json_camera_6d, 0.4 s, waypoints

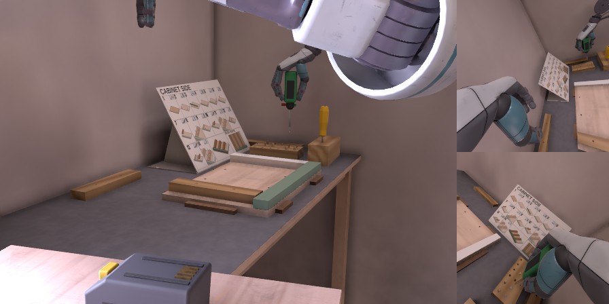R 217 -200 1786, -1 98 22, -98 -5 19, 36, tips 23 28 153, 31 84 155, 7 85 155. L -200 -331 1257, -1 98 21, 19 21 -96, 46, tips 21 -25 153, 29 -91 154, 6 -92 155. Base. Camera 1259, 0 -98 -21
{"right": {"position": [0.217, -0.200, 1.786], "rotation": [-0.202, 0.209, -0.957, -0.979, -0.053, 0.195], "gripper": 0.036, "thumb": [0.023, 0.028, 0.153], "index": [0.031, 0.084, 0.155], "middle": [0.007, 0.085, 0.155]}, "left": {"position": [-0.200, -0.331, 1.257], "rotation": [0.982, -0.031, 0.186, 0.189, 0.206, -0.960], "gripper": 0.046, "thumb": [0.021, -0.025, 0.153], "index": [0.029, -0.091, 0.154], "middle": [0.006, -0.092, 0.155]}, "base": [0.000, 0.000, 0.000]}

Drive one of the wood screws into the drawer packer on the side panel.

{"right": {"position": [0.218, -0.198, 1.787], "rotation": [-0.198, 0.207, -0.958, -0.980, -0.049, 0.192], "gripper": 0.021, "thumb": [0.026, 0.062, 0.142], "index": [0.030, 0.061, 0.147], "middle": [0.006, 0.073, 0.151]}, "left": {"position": [-0.201, -0.331, 1.258], "rotation": [0.982, -0.031, 0.186, 0.189, 0.204, -0.961], "gripper": 0.047, "thumb": [0.022, -0.024, 0.153], "index": [0.029, -0.091, 0.154], "middle": [0.006, -0.092, 0.154]}, "base": [0.000, 0.000, 0.000]}
